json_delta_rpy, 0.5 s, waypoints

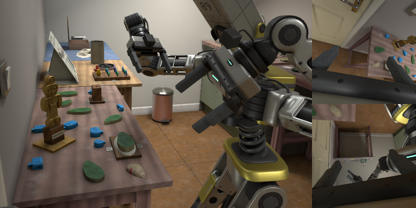R 314 -30 283, -32 71 -63, -86 -49 -11, 110. L 277 413 316, 72 -14 -68, 14 -93 34, 110. Base. Camera 395 965 514, -9 -94 -33, -100 8 4

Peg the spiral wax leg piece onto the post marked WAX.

{"right": {"position": {"x": -0.9, "y": -0.1, "z": 0.3}, "rotation": {"roll": 0.0, "pitch": -0.1, "yaw": -0.1}}, "left": {"position": {"x": 0.2, "y": -0.3, "z": 0.1}}, "base": {"forward": 34.7, "left": 3.2, "turn_left": 10.6}}
